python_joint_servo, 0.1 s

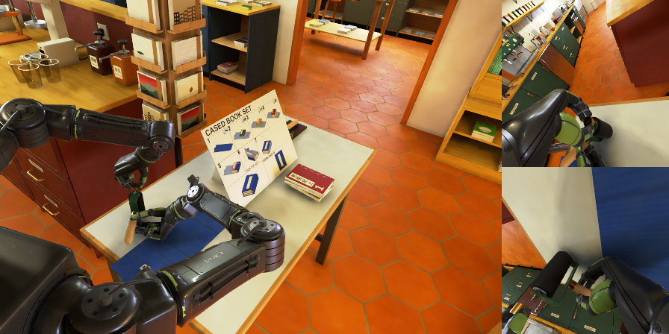R joints 77 34 -100 86 136 -54 94, 426 20 50, -38 92 -1, 1 0 -100, 14, tips 15 30 124, 24 59 125, 5 60 125, -10 43 56, -22 41 51. L joints 104 -1 -111 67 100 -113 163, 494 51 131, 1 1 -100, 17 -99 -1, 13, tips 16 -34 124, 23 -63 125, 6 -61 125, -10 -43 56, -22 -42 51. Torso joints 376. Base. Camera -120 -442 778, 77 18 -61, 28 -96 7
right.servo_j([1.347, 0.591, -1.748, 1.501, 2.380, -0.938, 1.645])
right.gripper.move(0.014)
right.move_thumb(0.015, 0.030, 0.124)
right.move_index(0.024, 0.059, 0.125)
right.move_middle(0.005, 0.060, 0.125)
right.move_ring(-0.010, 0.043, 0.056)
right.move_little(-0.022, 0.041, 0.051)
left.servo_j([1.819, -0.023, -1.931, 1.177, 1.749, -1.966, 2.841])
left.gripper.move(0.013)
left.move_thumb(0.016, -0.034, 0.124)
left.move_index(0.023, -0.063, 0.125)
left.move_middle(0.006, -0.061, 0.125)
left.move_ring(-0.010, -0.043, 0.056)
left.move_little(-0.022, -0.042, 0.051)
torso.move(0.376)
base.move(0.000, 0.000, 0.000)

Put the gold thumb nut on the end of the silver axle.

right.servo_j([1.341, 0.593, -1.746, 1.498, 2.383, -0.939, 1.637])
right.gripper.move(0.000)
right.move_thumb(0.016, 0.060, 0.112)
right.move_index(0.021, 0.043, 0.119)
right.move_middle(0.005, 0.046, 0.117)
right.move_little(-0.021, 0.041, 0.051)
left.servo_j([1.830, -0.024, -1.949, 1.188, 1.771, -1.953, 2.843])
left.gripper.move(0.000)
left.move_thumb(0.017, -0.047, 0.119)
left.move_index(0.022, -0.055, 0.122)
left.move_middle(0.006, -0.056, 0.122)
